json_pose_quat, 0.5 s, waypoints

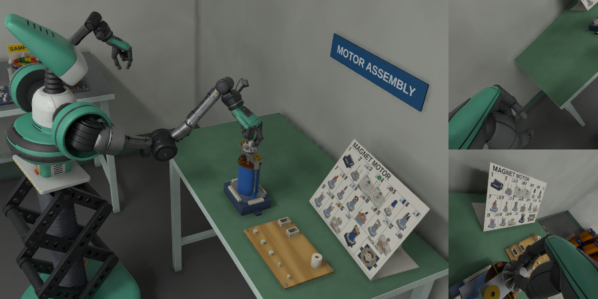R 530 -502 264, 2 -2 -100, 26 -96 2, 8, tips 14 37 123, 24 57 125, 7 63 125, -10 43 56, -22 42 51. L 410 183 338, -1 0 -100, -91 42 1, 8, tips 15 -31 124, 15 -63 126, 7 -44 74, -10 -40 66, -22 -39 59. Base. Camera -489 -1546 1161, 55 64 -54, 77 -63 3
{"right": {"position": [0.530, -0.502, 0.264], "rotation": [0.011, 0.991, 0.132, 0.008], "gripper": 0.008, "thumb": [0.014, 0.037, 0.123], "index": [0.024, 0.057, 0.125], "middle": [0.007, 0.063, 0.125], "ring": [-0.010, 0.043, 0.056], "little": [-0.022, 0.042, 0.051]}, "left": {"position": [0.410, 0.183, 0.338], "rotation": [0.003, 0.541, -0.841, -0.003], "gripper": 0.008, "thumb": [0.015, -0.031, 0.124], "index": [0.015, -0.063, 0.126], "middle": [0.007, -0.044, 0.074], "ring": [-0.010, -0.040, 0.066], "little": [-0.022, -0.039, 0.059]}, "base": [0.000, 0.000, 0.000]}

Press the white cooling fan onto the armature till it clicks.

{"right": {"position": [0.530, -0.502, 0.250], "rotation": [0.013, 0.991, 0.133, 0.009], "gripper": 0.000, "thumb": [0.018, 0.058, 0.114], "index": [0.021, 0.045, 0.120], "middle": [0.006, 0.052, 0.120], "ring": [-0.010, 0.043, 0.055]}, "left": {"gripper": 0.007, "index": [0.015, -0.062, 0.125], "little": [-0.021, -0.039, 0.059]}}
